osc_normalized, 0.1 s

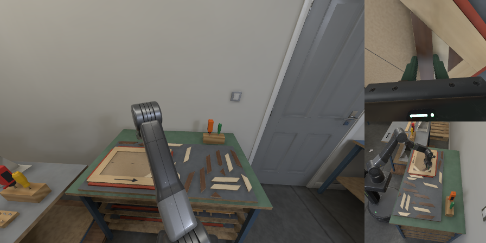R 598 263 848, 0 0 -100, 71 -70 0, 30. Base. Camera -77 8 1517, 88 6 -47, 7 -100 0

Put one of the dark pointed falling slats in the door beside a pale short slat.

[0.000, 0.000, 0.000, 0.000, 0.000, 0.000, 0.18, 0.000, 0.000, 0.000]
